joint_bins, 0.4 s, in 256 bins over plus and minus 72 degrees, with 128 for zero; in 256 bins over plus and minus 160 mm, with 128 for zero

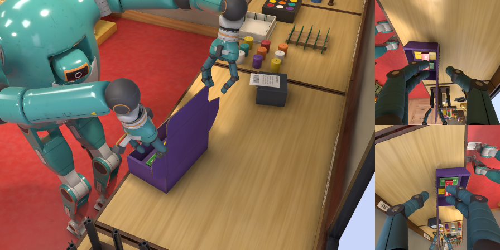R joints 105 51 -70 60 110 -91 -146, 601 -161 237, -2 30 -95, -100 -1 2, 32, tips 0 -25 145, 12 24 147, -12 24 146. L joints 100 50 -58 62 102 -95 -144, 601 160 241, 0 -30 -95, 100 0 0, 32, tips 0 25 146, 12 -24 147, -12 -24 147. Torso joints 459. Base. Camera 1057 -641 933, -42 60 -68, 82 57 -1

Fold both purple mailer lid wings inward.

124 126 128 131 125 134 130 40 128 133 126 128 124 127 128 125 127 124 126 128 131 126 133 129 40 128 123 126 128 131 127 128 132 127 128 128 128 128
